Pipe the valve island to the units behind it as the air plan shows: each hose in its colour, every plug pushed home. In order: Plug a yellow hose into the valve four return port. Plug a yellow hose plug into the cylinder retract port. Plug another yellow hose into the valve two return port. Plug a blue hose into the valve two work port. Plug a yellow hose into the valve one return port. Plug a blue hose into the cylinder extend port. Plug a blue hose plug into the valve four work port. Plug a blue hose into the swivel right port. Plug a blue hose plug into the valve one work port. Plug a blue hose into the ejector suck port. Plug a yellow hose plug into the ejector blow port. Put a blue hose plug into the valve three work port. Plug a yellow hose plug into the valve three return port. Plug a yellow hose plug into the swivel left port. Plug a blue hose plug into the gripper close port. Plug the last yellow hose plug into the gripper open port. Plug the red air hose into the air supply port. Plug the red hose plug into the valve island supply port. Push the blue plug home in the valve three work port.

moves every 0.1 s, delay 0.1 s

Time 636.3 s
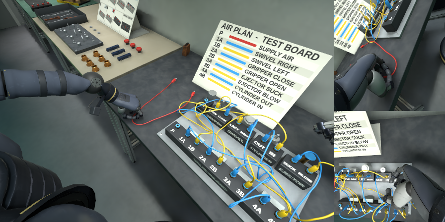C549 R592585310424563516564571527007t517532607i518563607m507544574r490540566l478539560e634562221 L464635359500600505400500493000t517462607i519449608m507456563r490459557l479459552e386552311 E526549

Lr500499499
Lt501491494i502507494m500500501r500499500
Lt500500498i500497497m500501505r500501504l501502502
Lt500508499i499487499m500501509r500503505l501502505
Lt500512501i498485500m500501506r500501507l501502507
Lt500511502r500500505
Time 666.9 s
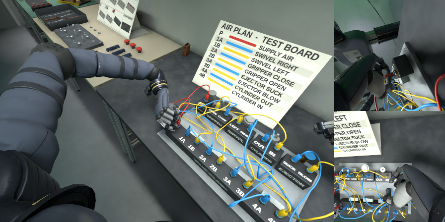C549 R592585310424563516565571527007t517532607i518563607m507544574r490540566l478539560e634562222 L511616338578547459547498588001t515465606i518443608m506455563r490457556l478458551e430556341 E526549

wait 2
L499503502
L500500502e502496501
L500498502
L500497502
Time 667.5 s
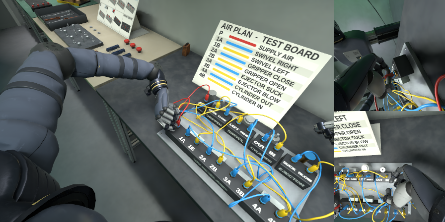C549 R592585310424563516564571527007t517532607i518563607m507544574r490540566l478539560e634562221 L511616337578547459547498588001t515465606i518443608m506455563r490457556l478458551e429555340 E526549

L500497502
Lt506482489i504516489
hold
hold
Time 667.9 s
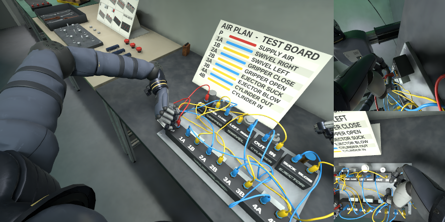C549 R592585310424563516564571527007t517532607i518563607m507544574r490540566l478539560e634562221 L511616337578547459547499588001t516466607i518443608m506455563r490457556l478458551e429555340 E526549

L500500500
hold
hold
hold
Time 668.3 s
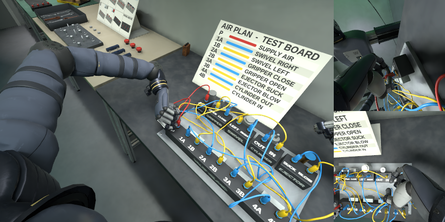C549 R592585310424563516564571527007t517532607i518563607m507544574r490540566l478539560e634562221 L511616337578547459547498588001t516466607i518443608m506455563r490457556l478458551e429555340 E526549

R501496495501498498500t500493500i499507500 Lt503489494i502510494
R501491489502495496500t500492501 L499499501t500498499i500502499
R501485482504493493500 L494495504t500501500i500499500
R502481476506491491500t500498499 L488490507t500503501i500498500
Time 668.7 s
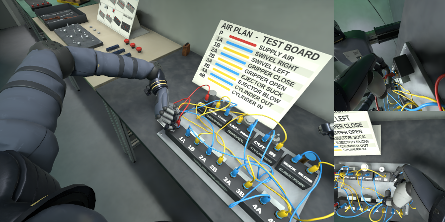C549 R593583307426565514566568532016t517525607i517569607m506544575r490540566l478539560e634561219 L511615337578547459547498588002t516466607i518443608m506455563r490457556l478458551e429554340 E526549

R503478469508488489500t500500499 L482484510t500504500i500497499
R503478462509484488500 L477479510500499500500t500508500i499491500m500501503r500502502l500501502
R504480457512482487500 L474470508500497500500t500508500i498490500m500501506r500501503l501502503
R505484453515481486500 L471462507500495501500i499492500r500502507l501502506
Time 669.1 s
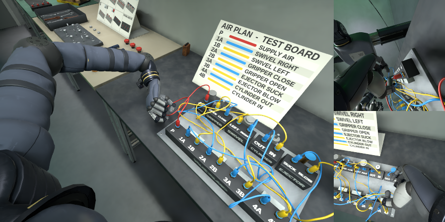C549 R595574292435576510568551553017t517525606i517570607m506544575r490540566l478539560e635557206 L503608342579547461545498589011t516472607i518436608m506456564r490458557l478459552e424552338 E526549

R504488450516480487500 L468457509501492502500t501502500m500500506r500500505l500501503
R504491450516480489500 L466455512502489504500m500500506r500501503e465481480
R504493454516481491500e454473417 L467457516502487508500r500500502l500500502e471480481
R505495458516482492500e448482427 L470462520502486511500r500500502
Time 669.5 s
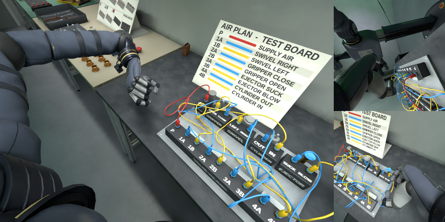C549 R597570272448584512555523580017t517525606i517570607m506544575r490540566l478539560e626547174 L489589347581552473533498594017t517476607i517430608m506456572r490459563l478460556e409544331 E526549

R506497464515484494500e451495443 L475469522502486511500r500500502
R506497469513487496500e459506459 L479474522502487511500l500500502
R504498475511489497500e468511471 L483479519502489510500r500501501
R503499479509491498500 L487483515501491508500r500501501
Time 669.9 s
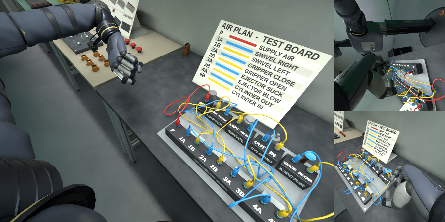C549 R599568257452585519538500593017t517525606i517570607m506544575r490540566l478539560e606544149 L478576357575565491513499599017t517476607i517430608m506456574r490459565l478460559e401538325 E526549

R502499485506493499500 L490489510501494505500m500500501r500501501l501501501
R502499490504495499500 L493492507500496503500
R501500495 L497496504500498502500
hold
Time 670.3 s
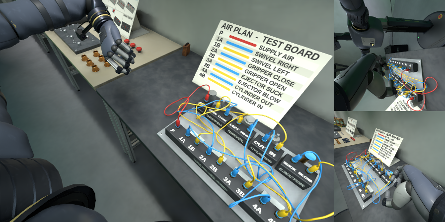C549 R600568251451584523529491595017t517525606i517570607m506544575r490540566l478539560e598548142 L474572361571570497505499600017t517476607i517430608m506456574r490460566l479461560e400536323 E526549

hold
L500500500
E497500
E481500
E451501
